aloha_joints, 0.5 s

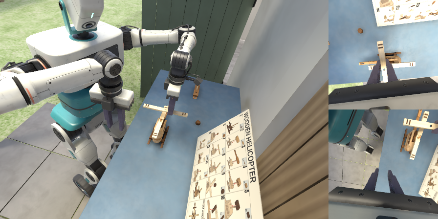R joints 121 38 -98 120 -63 88 -32, 339 -119 209, -1 1 -100, 92 38 0, 34. L joints 102 35 -90 104 101 -95 -88, 431 130 161, 0 1 -100, 38 -93 -1, 19. Torso joints 335. Base. Camera 691 -408 733, -35 63 -69, 82 57 11
[1.777, 0.606, -1.570, 1.820, 1.763, -1.653, -1.532, 0.15, 2.108, 0.655, -1.704, 2.094, -1.096, 1.531, -0.560, 0.27, 0.335, 0.000, 0.000, 0.000]

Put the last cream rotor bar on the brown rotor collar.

[1.734, 0.512, -1.578, 1.790, 1.725, -1.612, -1.525, 0.00, 2.104, 0.657, -1.707, 2.098, -1.101, 1.526, -0.560, 0.27, 0.337, 0.000, 0.000, 0.000]
